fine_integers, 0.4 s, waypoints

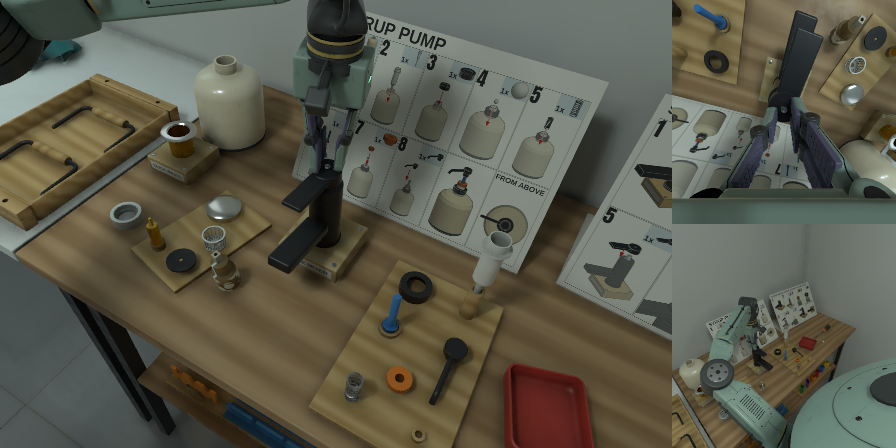R 787 -126 185, 0 0 -100, -42 91 0, 17. Camera 384 -428 589, 56 39 -73, 62 -78 5
78673,-12560,18475,6721,-30681,-58,1698

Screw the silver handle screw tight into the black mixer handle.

78232,-12232,18494,19940,-24259,-43,1700
